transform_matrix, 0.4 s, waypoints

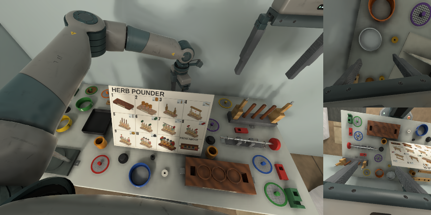R 469 -231 404, 0 0 -100, 0 100 0, 128. L 637 -7 91, 0 1 -100, -88 -47 0, 106. Base. Head 8 52. Camera 130 9 628, 61 9 -79, 14 -99 0
right matrix: -1.000 0.000 -0.002 0.469 0.000 1.000 -0.001 -0.231 0.002 -0.001 -1.000 0.404; gripper: 0.128
left matrix: 0.467 -0.884 0.000 0.637 -0.884 -0.467 0.005 -0.007 -0.005 -0.002 -1.000 0.091; gripper: 0.106
base: 0.000 0.000 0.000
head: 0.141 0.908

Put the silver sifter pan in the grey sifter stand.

right matrix: -1.000 0.000 -0.001 0.469 0.000 1.000 -0.002 -0.232 0.001 -0.002 -1.000 0.404
left matrix: -0.323 -0.946 0.000 0.660 -0.946 0.323 0.000 -0.036 0.000 0.000 -1.000 0.090
